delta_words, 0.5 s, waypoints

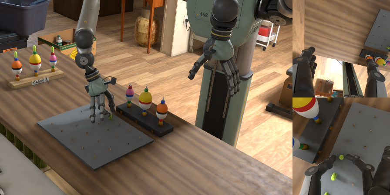R -88 792 1372, 47 87 -17, -34 0 -94, 23, tips 0 -21 145, 23 103 129, 0 19 147, -23 102 129. L 249 498 1084, 0 100 0, -82 0 57, 126, tips 0 76 145, 23 -74 147, 0 -74 147, -23 -74 147. Base. Camera 844, 4 46 88, 100 -8 0

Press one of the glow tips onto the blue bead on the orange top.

R right 1 down 21 tipaway 0 open 1t500499500i500500500m500500500r500499500 L right 0 B500500500
